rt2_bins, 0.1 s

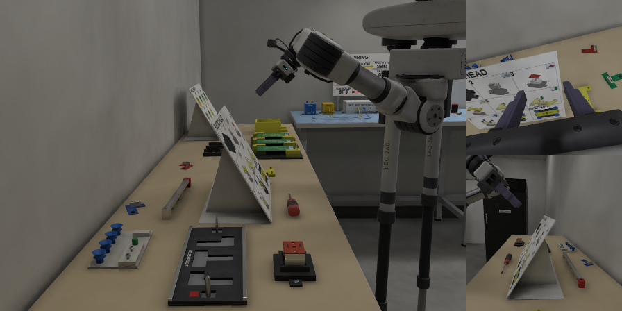R 409 -456 313, 54 -48 -69, -67 -75 -1, 64. Base. Camera 1457 671 436, -62 -75 -21, -77 64 -2

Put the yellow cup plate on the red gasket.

0 121 119 112 127 127 128 107 128 128 128
